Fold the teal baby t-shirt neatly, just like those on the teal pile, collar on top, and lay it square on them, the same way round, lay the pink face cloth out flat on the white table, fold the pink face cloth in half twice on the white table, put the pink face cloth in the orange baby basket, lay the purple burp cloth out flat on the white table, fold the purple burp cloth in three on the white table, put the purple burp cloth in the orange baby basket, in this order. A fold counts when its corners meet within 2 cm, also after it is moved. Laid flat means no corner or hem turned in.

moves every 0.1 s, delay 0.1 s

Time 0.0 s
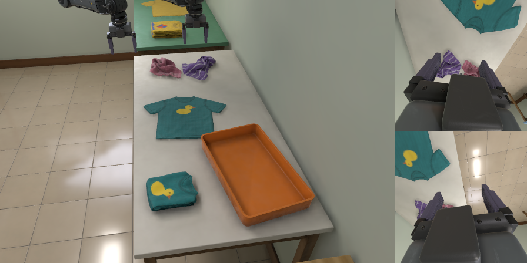C539 R415660592500600500401500485094e345613648 L497661623500600500401500484094e443617694

hold
B500499502
B502497506
B504495512
B506492518
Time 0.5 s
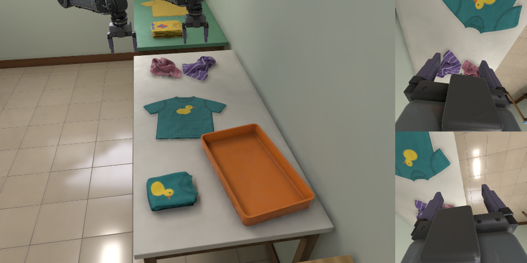C539 R416660592500600500401500483094e345613647 L498661624500600500401500483094e442617694

B507489524
B509487530
B511485536
B513482541
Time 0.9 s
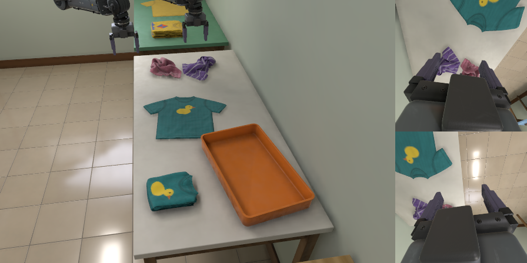C539 R419660590500600500403500474094e343613638 L498661630500600500404500474094e435617695

B514480546
B516478551
B517476556
B519474560
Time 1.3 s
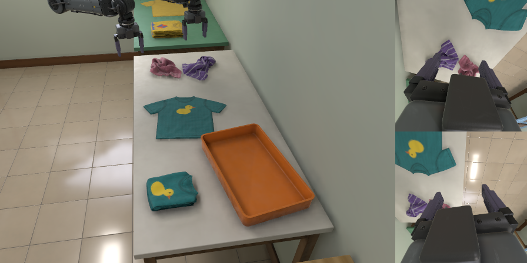C539 R424660588500600500408500461094e343613628 L497661639500600500408500461094e428617694

B521473564
B522472568
B523470571
B523469574
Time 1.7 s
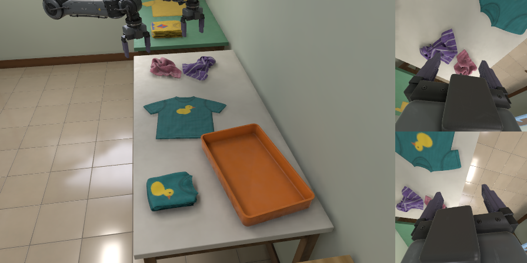C539 R433660587500600500418500443094e345613610 L494661651500600500418500443094e415617692

B524468577
B525467579
B527465581
B527465582
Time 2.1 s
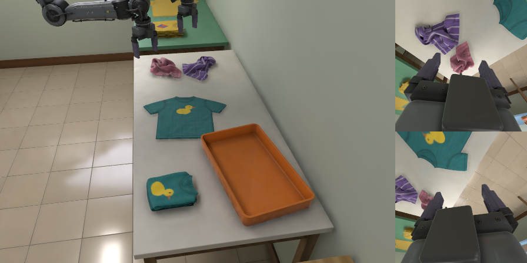C539 R443660588500600500433500425094e351613590 L486661665500600500434500425094e401617686

B527465583
B527465583
B527465583
B527466583
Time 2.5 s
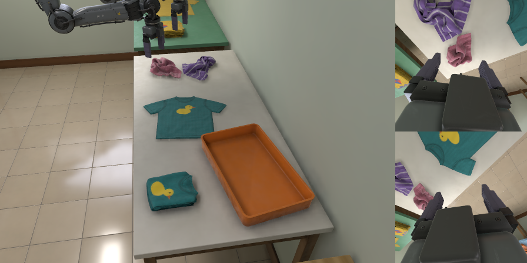C539 R452660591500600500455500411094e364613569 L475661676500600500455500411094e387617675

B527466582
B526466581
B525466580
B525467577
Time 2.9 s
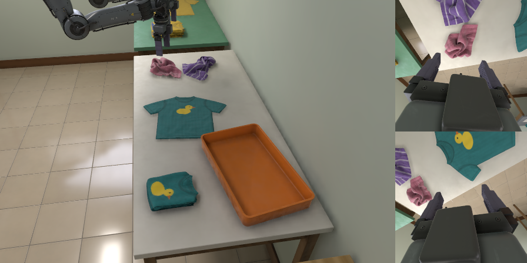C539 R461660597500600500479500402094e381613553 L462661685500600500479500402094e377617661

B524469575
B523470572
B522471568
B521472564
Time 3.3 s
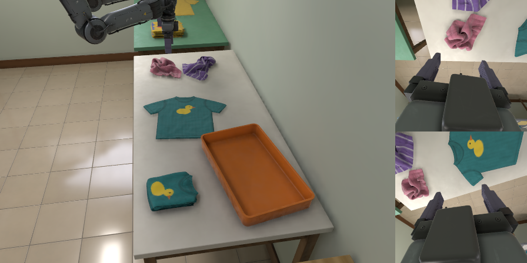C539 R468660604500600500502500400094e400613543 L448661690500600500502500400094e370617647

B519474560
B518476557
B516478552
B514480547
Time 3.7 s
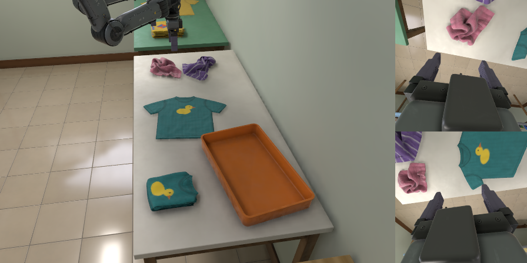C539 R472660610500600500520500402094e417613538 L436661691500600500520500402094e368617634

B513483541
B511485536
B509487531
B508489525
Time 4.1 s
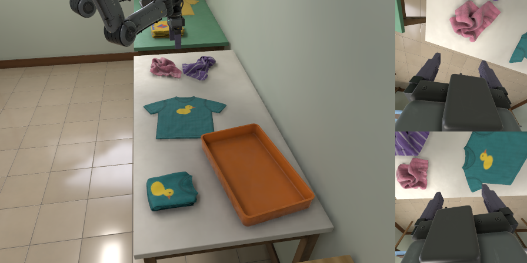C539 R473660615500600500532500405094e428613537 L429661691500600500532500405094e368617626

B506491519
B504494513
B502497507
hold
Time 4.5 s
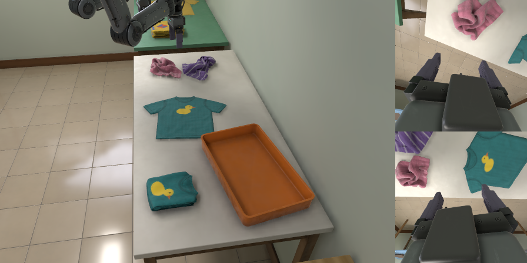C539 R474660617500600500537500407094e434613536 L425661691500600500537500407094e368617622

hold
hold
R500501500 L500501500
R500506500e500506500 L500506500e500506500
R500513500e500513500 L500513500e500513500
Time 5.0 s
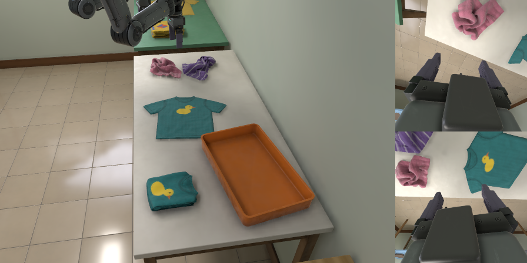C539 R474660617500600500537500407094e434613536 L425661691500600500537500407094e368617622

R500519499e500519500 L500519500e500519500
R500523500e500521500 L500523500e500520499
R500525500e500521500 L500525500e500521499
R500524500e500521500 L500524500e500521499
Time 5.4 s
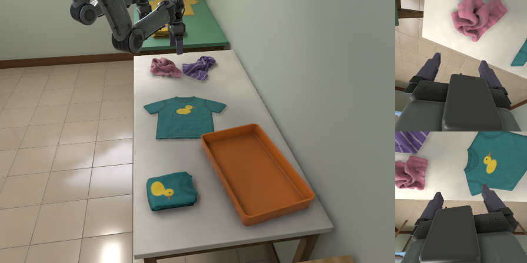C539 R474670617500600500537500407094e434621536 L425671691500600500537500407094e368624621

R500521500e500521500 L500521500e500521499
R500519500e500521500 L500519500e500520500
R500519500e500520500 L500519500e500520500
R500519500e500520500 L500519500e500520500
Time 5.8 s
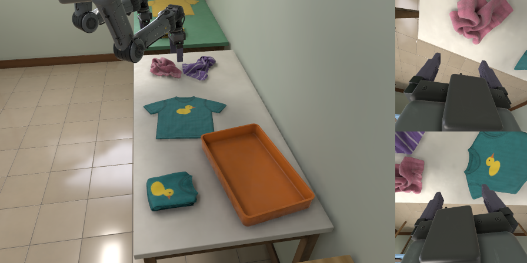C539 R474679617500600500537500407094e434630536 L425680691500600500537500407094e368634621

R500520500e500520500 L500520500e500520500
R500520500e500520500 L500520500e500520500
R500520500e500520500 L500520500e500520500
R500519500e500520500 L500519500e500520500
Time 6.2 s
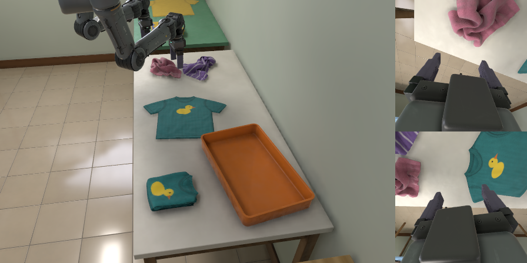C539 R474688617500600500537500407094e434639536 L425689691500600500537500407094e368642621

R500515500e500520501 L500515500e499520501
R500509500e500515501 L500509500e499515502
hold
hold
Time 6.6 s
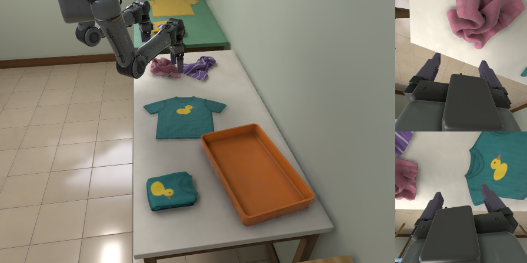C539 R474694617500600500537500407094e434647536 L425695691500600500537500407094e368651622

hold
hold
R500500500
R502500500500500500460 L501500497500500500460
R506501498500501500460 L503500490500500500460
